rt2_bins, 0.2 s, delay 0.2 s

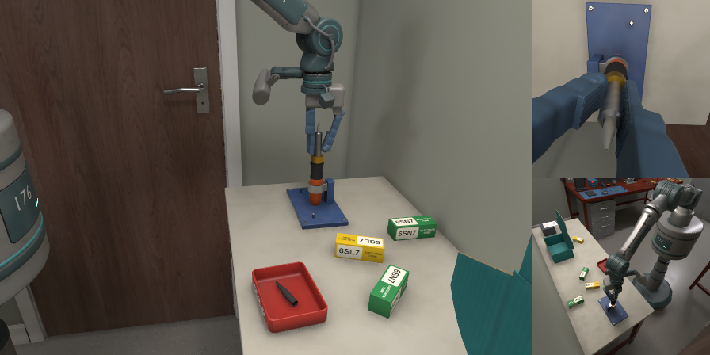R 742 135 160, 0 -1 -100, -93 36 0, 16. Camera 422 -656 478, 22 88 -42, 97 -25 -1

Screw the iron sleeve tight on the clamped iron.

0 130 129 128 128 128 40 255
